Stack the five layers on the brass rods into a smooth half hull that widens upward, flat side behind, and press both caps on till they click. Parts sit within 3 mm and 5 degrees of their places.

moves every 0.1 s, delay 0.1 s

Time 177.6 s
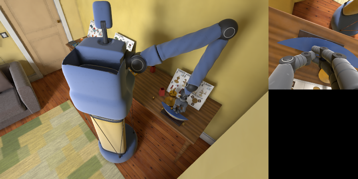C548 R601788442500600500413500549000t500497673i515504677m485505676e621593452

Rt500503500i500496498m500497499
R496507499t500501501i500498499m500499500
R495498499t500493502i500505500m500506500
R496493499t500485502i500513501m500513501
R496494499t500483502i500516501m500515501
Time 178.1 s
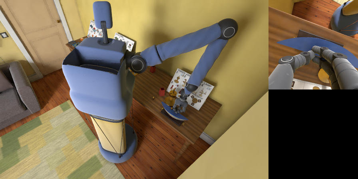C548 R601787442499600500413499549000t500489675i515509677m485511677e620592452

R498497500504500500500
R502500503509500501500
R504504502510500501500
R502509500507500501500
R499512498
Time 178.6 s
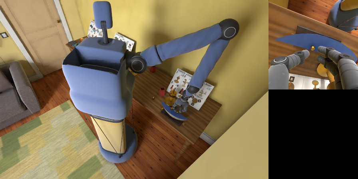C548 R602787444498599511413493549022t500477676i515522678m485521678e620593447

R499511499
R498507499
R497503499
hold
hold
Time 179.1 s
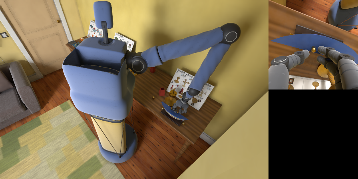C548 R602790444497599512413492549022t500477676i515522678m485521678e622596446

hold
hold
R498503498t500504500i500496500m500497500
R498504497t500505500i500495500m500496500
Rt500505500i500495500m500496500
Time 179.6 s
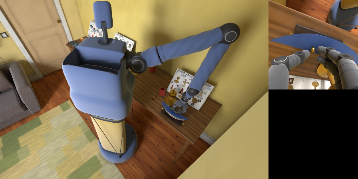C548 R602791444498599512413492549016t500480676i515519678m485519678e622596446

Rt500505500i500495500m500496500
Rt500505500i500495500m500496500
Rt500505500i500495500m500496500
Rt500505500i500500499m500496500
Rt500499500m500496500
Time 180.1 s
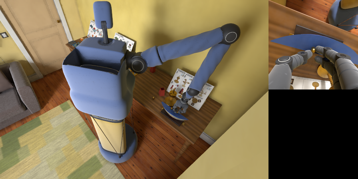C548 R602791444498599512413492549006t500487677i515515679m485514678e622596446

Ri500500499m500496500
Rm500496500
Ri500500501m500496500
Rt500503499i500498500m500500499
Rt500507498i500496499m500498499
Rt500509497i500494497m500496498
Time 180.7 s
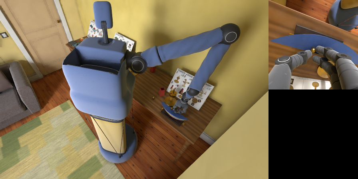C548 R602791444498599512413492549003t500487676i515515678m485508677e622597446

R498500498t500506498i500495498m500497499
R497498499t500506498i500494498
R497495499
R497493498i500493498m500499500
R497493498
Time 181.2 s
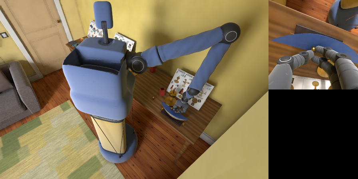C548 R602789444498599512413492549000t500492675i515512677m485506676e621594446

R498494498t500502499i500498499
R498495498t500502499i500499500
R498495498t500503499m500498499
Rt500504499i500499500m500497499
Ri500498500
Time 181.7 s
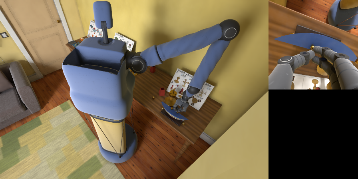C548 R602786444498599512413492549000t500493675i515509676m485506677e620591447

Ri500498499m500496499
Rt500504498
R498499498t500503498
R499490498t500493501i500508502m500507501e500498509
R502479497500499499500t500476503i500522503m500520502
R514473492498500495500t500462502i500529502m500536501
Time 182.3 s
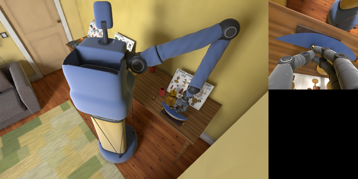C548 R603783444498599512413492549000t500490675i515512677m485509677e617587449

R526472488496500489500t500468500i500529500m500531500
R535476484494501483500m500522499
R538481483493501479500m500510500
R539485483492501477500t500498500i500504500e505505511
R538487482491501476500e509512512
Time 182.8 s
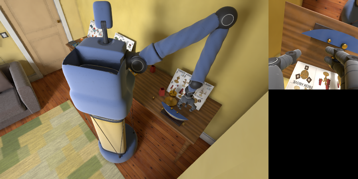C548 R619770438523597503415519549069t500453676i515544678m485545678e611576453

R537488482491501475500e513519510
R536488482491501474500
R536487482491501474500
R536487481491501475500
R536488482492501477500
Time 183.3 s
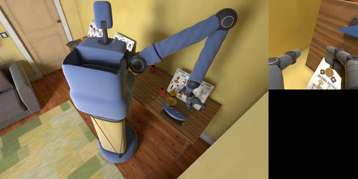C548 R641762430561578487433560545070t500453676i515545678m485545678e615583453

R536488483493500480500
R528491486495500485500
R520493488497500490500
R509496491
hold
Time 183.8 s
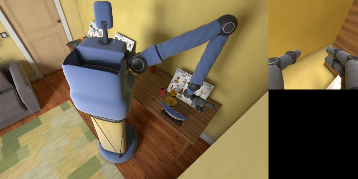C548 R658756424579558480453579540070t500453676i515545678m485545678e619589456

R497501496500499499500
hold
hold
hold
hold
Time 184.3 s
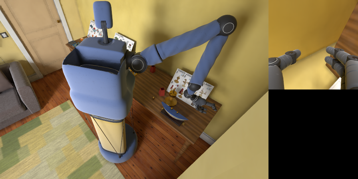C548 R658756424580557480453579539070t500453676i515545678m485545678e619589456

hold
R498501496
hold
hold
hold
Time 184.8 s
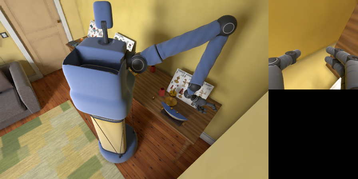C548 R658756424580557480453579539070t500453676i515545678m485545678e619589456

hold
hold
hold
hold
hold
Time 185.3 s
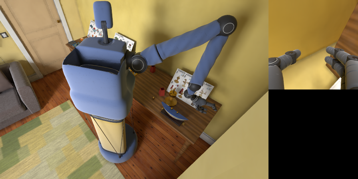C548 R658756424580557480453579539070t500453676i515545678m485545678e619589456

hold
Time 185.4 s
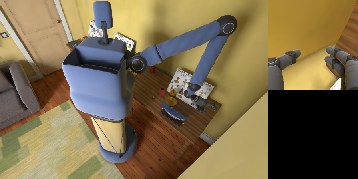C548 R658756424580557480453579539070t500453676i515545678m485545678e619589456

hold
hold
hold
R497501497
done
